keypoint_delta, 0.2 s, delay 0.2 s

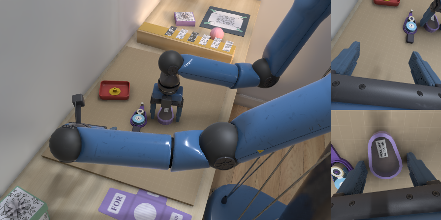R 59 781 781, 0 100 0, 99 0 -11, 76. L -146 670 598, 8 64 76, 99 0 -11, 94. Base. Camera 1629, 5 69 72, 100 -7 0

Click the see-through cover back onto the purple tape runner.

R499504500531500497471500503 L500500500 B500500500
